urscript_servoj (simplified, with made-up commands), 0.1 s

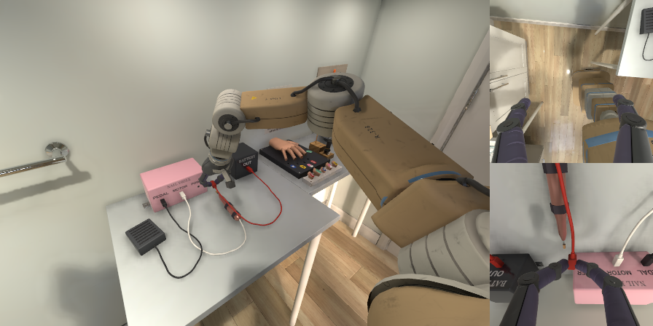R joints 112 37 -114 84 -64 -8 58, 572 -349 77, 46 -10 -88, 21 98 0, 7, tips 0 -11 145, 0 12 146. L joints 165 12 -140 87 -80 69 -133, 359 253 333, 0 0 -100, 0 -100 0, 126, tips 0 75 146, 0 -74 147. Torso joints 400. Base. Head -42 32. Camera 99 -61 491, 63 -57 -53, -67 -74 0
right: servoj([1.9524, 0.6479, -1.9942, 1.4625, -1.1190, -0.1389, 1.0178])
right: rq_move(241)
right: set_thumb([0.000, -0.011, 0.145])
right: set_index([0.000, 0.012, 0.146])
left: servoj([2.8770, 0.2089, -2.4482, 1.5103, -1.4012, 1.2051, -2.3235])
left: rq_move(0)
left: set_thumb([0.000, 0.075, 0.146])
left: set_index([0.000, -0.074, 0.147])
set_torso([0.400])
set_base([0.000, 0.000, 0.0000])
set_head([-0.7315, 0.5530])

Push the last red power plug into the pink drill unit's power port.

right: servoj([1.9034, 0.5898, -1.9910, 1.4002, -1.0553, -0.1239, 0.9302])
right: rq_move(255)
right: set_thumb([0.000, 0.003, 0.138])
right: set_index([0.000, -0.009, 0.135])
set_base([0.000, 0.000, 0.0001])
set_head([-0.7291, 0.5534])
